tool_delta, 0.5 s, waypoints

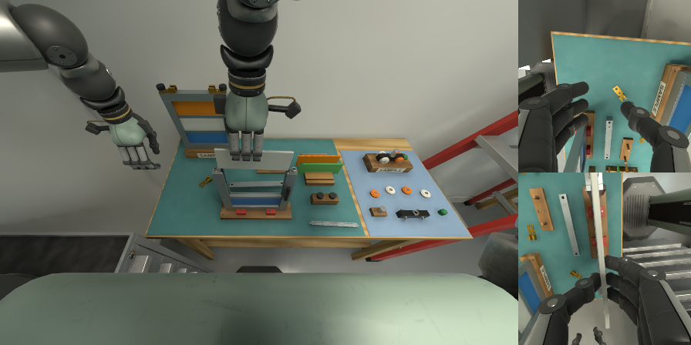R -28 302 269, -6 100 -7, 1 -7 -100, 0, tips 0 -11 145, 23 7 147, 0 7 146, -23 7 147. L -324 403 338, 1 100 0, 1 0 100, 40, tips 0 29 145, 23 -28 147, 0 -28 146, -23 -27 146. Base. Head 0 55. Camera 647, 0 82 57, 100 0 0

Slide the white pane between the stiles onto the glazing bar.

R504498514501501499499t500524487i500484492m500490496r500483492 L500500500500500500501t500500500i500500500m500500500r500501500 B500500500
